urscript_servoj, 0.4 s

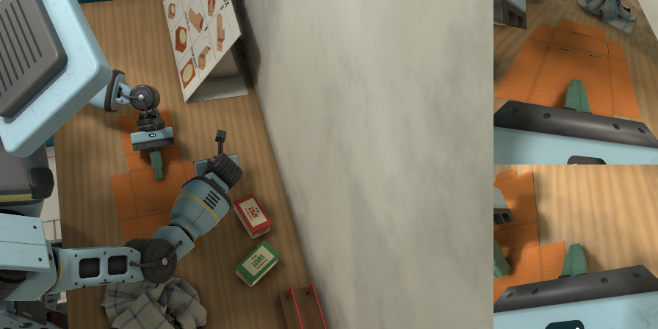R joints 69 -1 -60 52 -109 59 -53, 542 108 796, 3 62 -78, 100 -4 0, 0. L joints 33 34 -32 97 -92 68 -74, 399 111 797, -4 -82 -57, -100 6 -1, 0. Torso joints 466. Base. Camera 246 -793 2281, 22 49 -84, 95 -30 7
servoj([1.2023, -0.0202, -1.0453, 0.9123, -1.9021, 1.0311, -0.9187]) # right
rq_move(255) # right
servoj([0.5717, 0.5889, -0.5653, 1.6877, -1.6058, 1.1887, -1.2934]) # left
rq_move(255) # left
set_torso([0.466])
set_base([0.000, 0.000, 0.0000])

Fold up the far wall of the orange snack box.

servoj([1.1803, 0.0208, -1.0641, 1.0142, -1.9337, 1.0369, -0.8489]) # right
servoj([0.5728, 0.5902, -0.5718, 1.6881, -1.6216, 1.1890, -1.2836]) # left
set_torso([0.465])
set_base([0.000, 0.000, 0.0002])
